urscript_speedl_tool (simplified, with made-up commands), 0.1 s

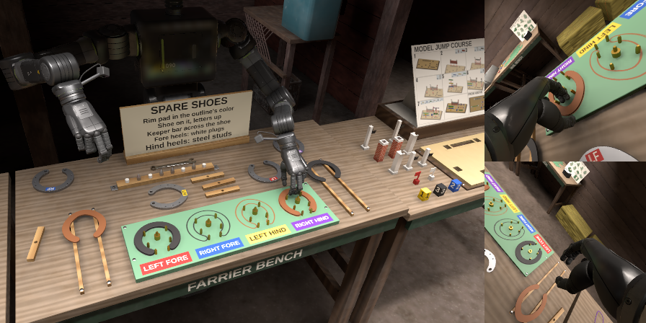R -326 619 854, 0 100 0, 69 0 -72, 35, tips 15 22 124, 24 72 125, 6 71 125, -10 40 66, -21 39 60. L 228 882 1079, 3 100 -3, -43 4 90, 37, tips 15 -20 125, 23 -71 125, 7 -72 126, -10 -40 65, -21 -39 58. Base. Camera 920, 4 59 81, 100 -7 0

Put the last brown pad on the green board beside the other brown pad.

right: speedl(in_tool([0.000, 0.000, 0.000, 0.00, 0.00, 0.00]), a=5)
right: rq_move(163)
right: set_thumb([0.000, 0.000, 0.000])
right: set_index([0.000, 0.000, 0.000])
right: set_middle([0.000, 0.000, 0.000])
right: set_ring([0.000, 0.000, 0.000])
right: set_little([0.000, 0.000, 0.000])
left: speedl(in_tool([-0.003, -0.006, -0.143, 0.00, 0.00, 0.00]), a=5)
left: rq_move(164)
left: set_thumb([0.000, 0.000, 0.000])
left: set_index([0.000, 0.000, 0.000])
left: set_middle([0.000, 0.000, 0.000])
left: set_ring([0.000, 0.000, 0.000])
left: set_little([0.000, 0.000, 0.000])
set_base([0.000, 0.000, 0.00])
